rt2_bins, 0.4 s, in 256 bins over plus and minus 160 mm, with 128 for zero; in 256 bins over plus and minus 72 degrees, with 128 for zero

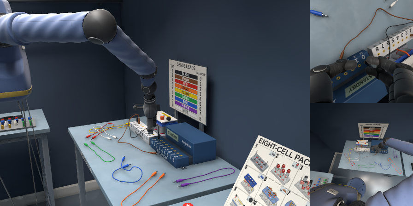R 728 -354 124, 15 30 -94, 43 84 34, 22, tips 0 -23 159, 15 22 160, -15 21 160. Base. Camera 88 -1854 690, 39 88 -25, 91 -41 -2

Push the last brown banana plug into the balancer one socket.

0 116 118 105 118 131 138 199 128 123 128 128 133 128 128 132 128 128 128 128
